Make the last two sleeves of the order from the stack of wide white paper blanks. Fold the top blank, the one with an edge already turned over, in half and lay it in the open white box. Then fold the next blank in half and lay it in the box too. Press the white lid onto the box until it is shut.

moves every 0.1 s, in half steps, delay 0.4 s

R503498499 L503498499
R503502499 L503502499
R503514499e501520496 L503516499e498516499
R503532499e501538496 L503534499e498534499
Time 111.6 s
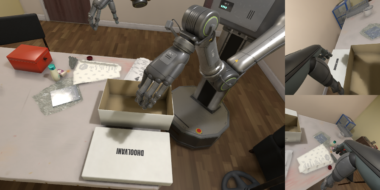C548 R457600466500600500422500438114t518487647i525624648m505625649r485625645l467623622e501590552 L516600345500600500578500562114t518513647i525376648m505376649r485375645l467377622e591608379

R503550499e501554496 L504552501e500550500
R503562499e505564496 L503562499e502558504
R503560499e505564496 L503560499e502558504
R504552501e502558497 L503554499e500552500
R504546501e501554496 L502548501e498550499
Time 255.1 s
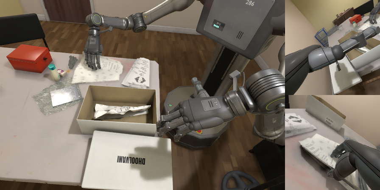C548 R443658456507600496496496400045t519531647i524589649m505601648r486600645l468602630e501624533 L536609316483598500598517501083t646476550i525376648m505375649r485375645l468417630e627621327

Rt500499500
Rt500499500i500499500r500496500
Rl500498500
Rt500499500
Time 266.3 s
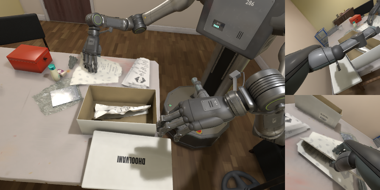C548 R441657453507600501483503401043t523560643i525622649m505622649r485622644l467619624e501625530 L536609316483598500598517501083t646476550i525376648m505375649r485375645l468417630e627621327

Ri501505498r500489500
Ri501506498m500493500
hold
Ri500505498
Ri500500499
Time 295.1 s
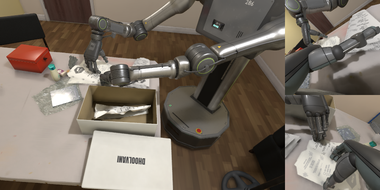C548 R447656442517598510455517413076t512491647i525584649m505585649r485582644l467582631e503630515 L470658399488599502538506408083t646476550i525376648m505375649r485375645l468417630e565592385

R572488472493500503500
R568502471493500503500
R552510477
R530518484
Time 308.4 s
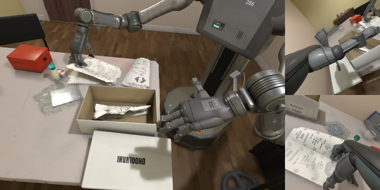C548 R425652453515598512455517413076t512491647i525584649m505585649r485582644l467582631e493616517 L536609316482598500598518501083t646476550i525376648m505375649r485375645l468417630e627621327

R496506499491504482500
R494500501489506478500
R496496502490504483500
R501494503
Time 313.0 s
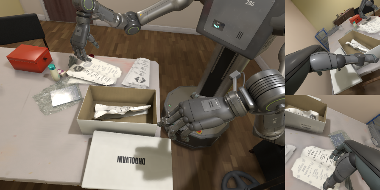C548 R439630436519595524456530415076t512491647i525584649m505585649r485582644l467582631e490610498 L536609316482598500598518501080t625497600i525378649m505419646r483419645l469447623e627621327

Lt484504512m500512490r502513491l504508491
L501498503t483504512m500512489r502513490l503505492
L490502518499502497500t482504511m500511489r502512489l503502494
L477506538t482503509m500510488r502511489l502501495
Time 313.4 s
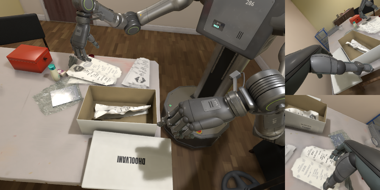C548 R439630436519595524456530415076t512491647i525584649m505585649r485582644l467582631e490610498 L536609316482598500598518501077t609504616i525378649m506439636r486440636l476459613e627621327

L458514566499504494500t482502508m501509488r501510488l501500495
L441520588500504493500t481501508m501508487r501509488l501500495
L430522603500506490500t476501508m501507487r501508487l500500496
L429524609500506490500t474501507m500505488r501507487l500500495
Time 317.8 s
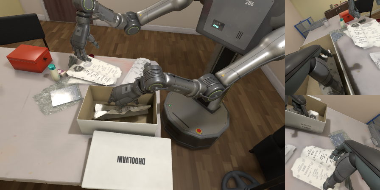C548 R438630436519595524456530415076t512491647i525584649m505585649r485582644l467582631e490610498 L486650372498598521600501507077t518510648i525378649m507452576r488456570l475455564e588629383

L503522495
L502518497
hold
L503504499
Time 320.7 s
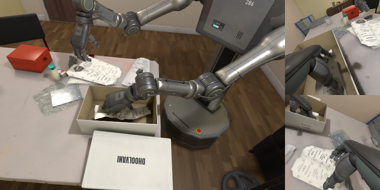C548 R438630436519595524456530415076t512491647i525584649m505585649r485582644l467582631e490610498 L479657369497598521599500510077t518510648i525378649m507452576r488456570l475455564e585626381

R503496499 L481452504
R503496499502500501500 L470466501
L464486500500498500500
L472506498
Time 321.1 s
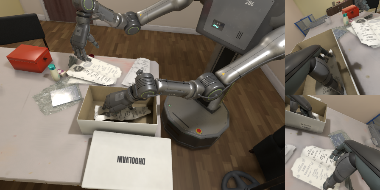C548 R438630436519595524456530415076t512491647i525584649m505585649r485582644l467582631e490610498 L479656369498598521599500511077t518510648i525379649m507452576r488456570l475455564e585626381

L485518497
L498524496
L502526497
L503528495
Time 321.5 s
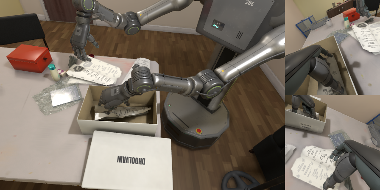C548 R438630436518595525456531416076t512491647i525584649m505585649r485582644l467582631e490610497 L474650369498598521599500511077t518510648i525378649m507452576r488456570l475455564e581619380

L502526497
L504518498
L503506499
L504486501
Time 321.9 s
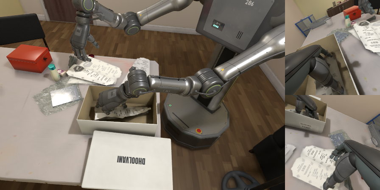C548 R438630436518595525456531416076t512491647i525584649m505585649r485582644l467582631e490610497 L472654369498598521599500511077t518510648i525378649m507452576r488456570l475455564e580618379

L505468503
L509448504
L517438507
L536438507500502500500
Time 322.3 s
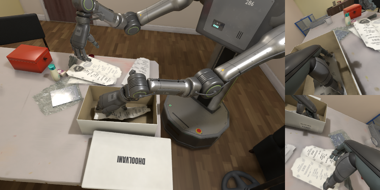C548 R438630436518595525456531416076t512491647i525584649m505585649r485582644l467582631e490610497 L472658368497598521599500511077t518510648i525379649m507452576r488456570l475455564e580619379

L553446507
L560454507
L554462505500502500500
L538474504
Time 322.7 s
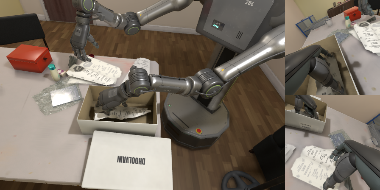C548 R438630436519595525456531416076t512491647i525584649m505585649r485582644l467582631e490610497 L473651369497598520599501512077t518510648i525379649m507452576r488456570l475455564e580619379

hold
L509496501501502498500
hold
hold
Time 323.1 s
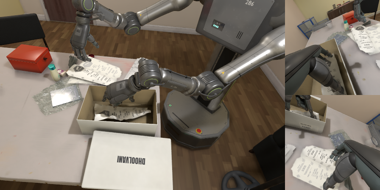C548 R438630436519595525456531416076t512491647i525584649m505585649r485582644l467582631e490610497 L481642370497598520599501511077t518510648i525379649m507452576r488456570l475455564e584624381

hold
L506512499
L508530498
L514548497
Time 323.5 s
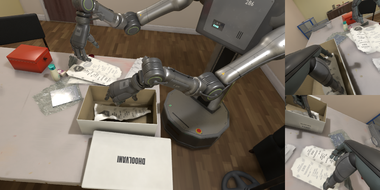C548 R438630436519595525456531416076t512491647i525584649m505585649r485582644l467582631e490610497 L484641370497598520600501510077t518510648i525379649m507452576r488456570l475455564e585625381

L514554497
L514550497
L509540497
L507532497500502500500
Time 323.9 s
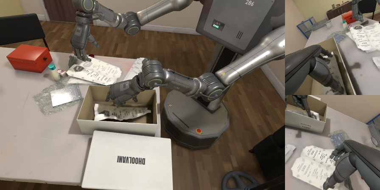C548 R438630436518595525456531416076t512491647i525584649m505585649r485582644l467582631e490610497 L484644370498598520600500510077t518510648i525379649m507452576r488456570l475455564e585626381

L502528497
L502526497
L503522495
L502514497
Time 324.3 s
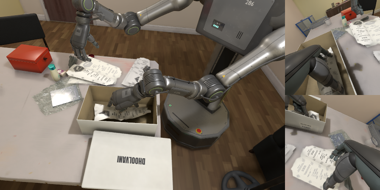C548 R438630436518595525456531416076t512491647i525584649m505585649r485582644l467582631e490610497 L486653369498598521600500510077t518510648i525379649m507452576r488456570l475455564e589630383

L504504498
L503488502
L505472503
L518462505
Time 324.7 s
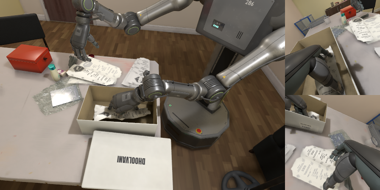C548 R438630436518595525456531416076t512491647i525584649m505585649r485582644l467582631e490610497 L486658369498598521600500509077t518510648i525379649m507452576r488456570l475455564e590631383

L533464505
L538482504
L533502501
L520516499
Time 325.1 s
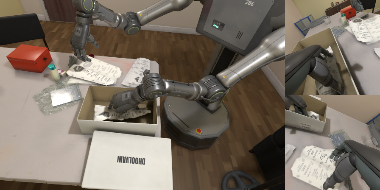C548 R438630436519595525456531416076t512491647i525584649m505585649r485582644l467582631e490610497 L486655369498598521600500509077t518510648i525379649m507452576r488456570l475455564e589631383

L511524498
L505526496
L503524495
L502516497
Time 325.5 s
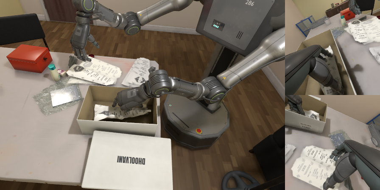C548 R438630436518595525456531416076t512491647i525584649m505585649r485582644l467582631e490610497 L492653369497598520600501509077t518510648i525379649m507452576r488456570l475455564e592634384

L503506499
L502488501
L505472503
L517460504
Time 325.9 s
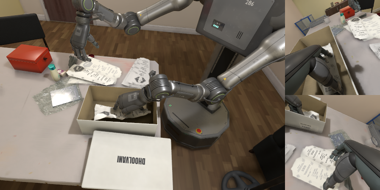C548 R438630436518595525456531416076t512491647i525584649m505585649r485582644l467582631e490610497 L492658369498598521600500509077t518510648i525378649m507452576r488456570l475455564e593636384

L530460506499502502500
L534480504
L529502500
L518518498
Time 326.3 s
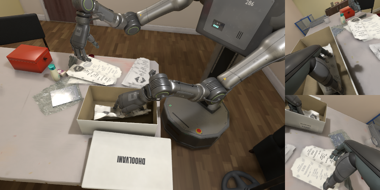C548 R438630436519595525456531416076t512491647i525584649m505585649r485582644l467582631e490610497 L492655369498598521600500509077t518510648i525379649m507452576r488456570l475455564e593635384

L509526497
L505528496
L502528497
L502518497
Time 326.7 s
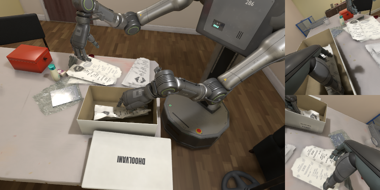C548 R438630436518595525456531416076t512491647i525584649m505585649r485582644l467582631e490610497 L497653370497598520600501508077t518510648i525379649m507452576r488456570l475455564e595637385

L501504498
L503488499
L503472502
L502454504
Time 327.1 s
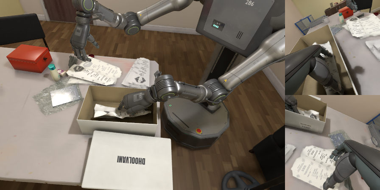C548 R438630436518595525456531416076t512491647i525584649m505585649r485582644l467582631e490610497 L498658369498598520600501508077t518510648i525378649m507452576r488456570l475455564e597639386

L501440506
L499428504
L497418501
L499412497
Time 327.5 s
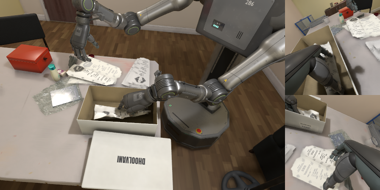C548 R438630436519595525456531416076t512491647i525584649m505585649r485582644l467582631e490610497 L498655369498598520600500508077t518510648i525378649m507452576r488456570l475455564e597639385

L502412494
L510412490
L515414486502502501500
L516426484
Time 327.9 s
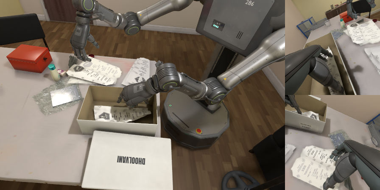C548 R438630436518595525456531416076t512491647i525584649m505585649r485582644l467582631e490610497 L497643370498598520600501508077t518510648i525378649m507452576r488456570l475455564e593635384

L515440486
L511462491501502498500
hold
hold
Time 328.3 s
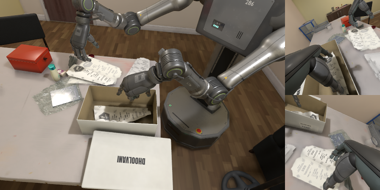C548 R438630436519595525456531416076t512491647i525584649m505585649r485582644l467582631e490610497 L498628368497598520600501508077t518510648i525378649m507452576r488456570l475455564e589629378

hold
Ri500510500m500509500r500509500l500510499
Ri499518501m500515502r501516502l504509500
Ri499516501m500518503r501518502l502516499
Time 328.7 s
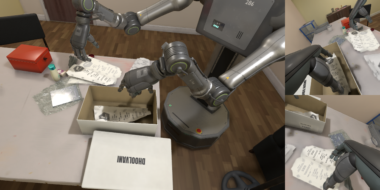C548 R438630436518595525456531416076t512491647i525584649m505585649r485582644l467582631e490610497 L500622366498598521600501507077t518510648i525378649m507452576r488456570l475455564e588625373

Ri499509501m500518502r501518501l502516497
Ri500506500m500518500r500518499l500516497
Ri500506500m500516498r499518498l500511498
Ri500506500m500514497r499515498l500506499
Rm500509498r499510499l499505499
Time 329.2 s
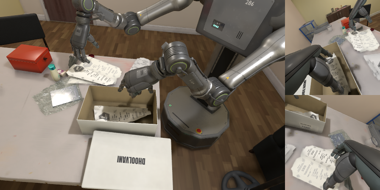C548 R438630436518595525456531416091t512491647i525600650m505599651r486596646l470592630e490610497 L500622366498598521600500507077t518510648i525378649m507452576r488456570l475455564e588625373

Ri500503500r500507500l499506499
Ri500503500l499505499
Ri500503500l499506498
Ri500503500l498508496
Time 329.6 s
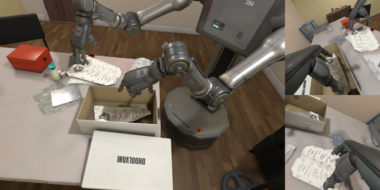C548 R438630436518595525456531416105t512491647i524607650m505620650r485618645l469609627e490610497 L500622366498598521600500507077t518510648i525378649m507452576r488456570l475455564e588625373

Ri500503500
Ri500503500
R501502498497500501500i500504500 L512496493499500504500
R501510496492498502500i500504499 L527492482498502511500
